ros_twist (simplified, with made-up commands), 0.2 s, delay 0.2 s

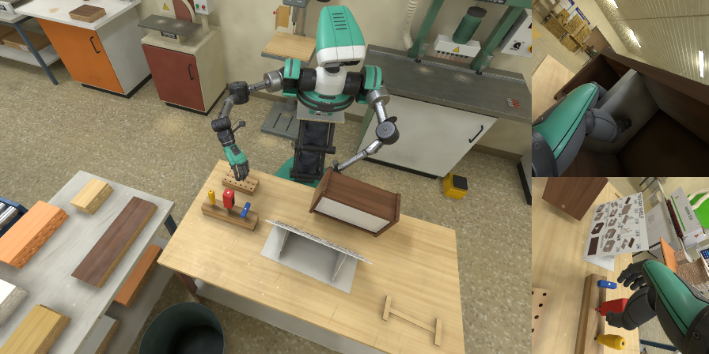R 623 -390 279, 15 -10 -98, 61 79 1, 57, tips 15 11 124, 21 83 125, 4 83 125, -12 83 122, -28 85 110. L 629 144 151, 99 -10 8, -9 -97 -21, 7, tips 22 -38 123, 20 -62 127, 4 -57 125, -12 -53 120, -27 -51 108. Base. Camera 1337 -214 1209, -60 -4 -80, -11 99 3

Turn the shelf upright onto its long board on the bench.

right_twist: {linear: {x: 0.000, y: 0.000, z: 0.000}, angular: {x: 0.00, y: 0.00, z: 0.00}}
right_gripper: {position: 0.057}
right_thumb: {thumb_x: 0.000, thumb_y: 0.000, thumb_z: 0.000}
right_index: {index_x: 0.000, index_y: 0.000, index_z: 0.000}
right_middle: {middle_x: 0.000, middle_y: 0.000, middle_z: 0.000}
right_ring: {ring_x: 0.000, ring_y: 0.000, ring_z: 0.000}
right_little: {little_x: 0.000, little_y: 0.000, little_z: 0.000}
left_twist: {linear: {x: 0.003, y: 0.008, z: -0.022}, angular: {x: 0.10, y: -0.01, z: 0.00}}
left_gripper: {position: 0.000}
left_thumb: {thumb_x: 0.000, thumb_y: 0.000, thumb_z: 0.000}
left_index: {index_x: 0.000, index_y: 0.000, index_z: 0.000}
left_middle: {middle_x: 0.000, middle_y: 0.000, middle_z: 0.000}
left_ring: {ring_x: 0.000, ring_y: 0.000, ring_z: 0.000}
left_little: {little_x: 0.000, little_y: 0.000, little_z: 0.000}
cmd_vel: {linear: {x: 0.000, y: 0.000}, angular: {z: 0.00}}
